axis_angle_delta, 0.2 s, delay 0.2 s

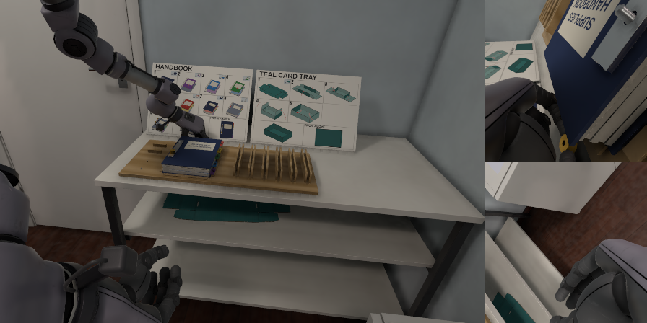R 273 -207 183, 37 90 -23, 26 -34 -91, 16, tips 15 31 124, 22 62 125, 5 62 125, -12 63 122, -31 63 109. L 387 558 1, 21 35 -91, -93 35 -9, 6, tips 15 -31 108, 22 -59 109, 5 -43 67, -12 -41 60, -27 -39 55. Base. Camera 297 -485 491, 23 85 -48, 97 -23 5

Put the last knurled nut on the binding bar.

right position: 0.0 0.0 0.0; gripper: 1.6; thumb: 0.0 0.0 0.0; index: 0.0 0.1 0.0; middle: 0.0 0.0 0.1; ring: 0.0 0.0 0.0; little: 0.0 0.0 0.0
left position: 0.0 0.0 2.2; rotation: -0.65 0.53 0.54 0.9; gripper: 0.2; thumb: 0.0 -0.3 -0.1; index: 0.0 0.2 -0.1; middle: 0.0 0.0 0.0; ring: 0.0 0.0 0.0; little: 0.0 0.0 0.0
base: 0.0 0.0 0.0
